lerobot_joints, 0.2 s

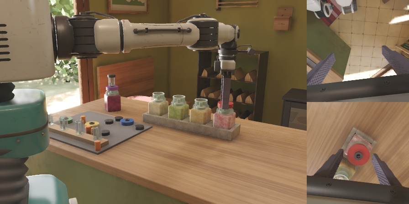R joints 83 96 -86 53 -87 88 76, 240 -773 131, 0 0 -100, -87 49 0, 78. L joints -28 134 53 127 129 -80 63, 316 197 289, 0 0 -100, 0 100 0, 128. Torso joints 382. Base. Camera -701 -144 439, 91 -33 -27, -34 -94 0
{"right_j1.pos": 82.9, "right_j2.pos": 96.4, "right_j3.pos": -86.1, "right_j4.pos": 52.8, "right_j5.pos": -87.4, "right_j6.pos": 87.7, "right_j7.pos": 75.9, "right_grip.pos": 61, "left_j1.pos": -28.0, "left_j2.pos": 133.5, "left_j3.pos": 53.1, "left_j4.pos": 126.8, "left_j5.pos": 129.4, "left_j6.pos": -79.6, "left_j7.pos": 62.9, "left_grip.pos": 100, "t1.pos": 381.9, "forward.pos": 0.0, "left.pos": 0.0, "turn_left.pos": 0.0}

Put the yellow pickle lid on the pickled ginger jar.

{"right_j1.pos": 83.6, "right_j2.pos": 96.8, "right_j3.pos": -83.2, "right_j4.pos": 54.0, "right_j5.pos": -89.6, "right_j6.pos": 90.6, "right_j7.pos": 76.1, "right_grip.pos": 61, "left_j1.pos": -28.0, "left_j2.pos": 133.5, "left_j3.pos": 53.1, "left_j4.pos": 126.8, "left_j5.pos": 129.3, "left_j6.pos": -79.6, "left_j7.pos": 62.9, "left_grip.pos": 100, "t1.pos": 381.9, "forward.pos": 0.0, "left.pos": 0.0, "turn_left.pos": 0.0}
